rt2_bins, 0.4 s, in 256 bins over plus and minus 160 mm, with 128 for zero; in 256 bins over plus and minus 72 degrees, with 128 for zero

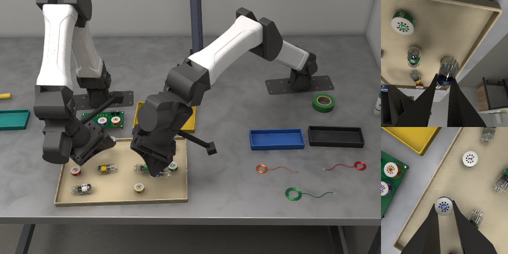R 283 -259 55, -24 30 -92, 79 61 -1, 24. L 406 -146 70, 4 -56 -83, 99 -8 10, 21. Camera 1167 -111 955, -71 5 -70, 9 100 -2

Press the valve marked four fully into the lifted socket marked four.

0 146 160 151 145 142 94 208 126 121 164 93 157 133 219
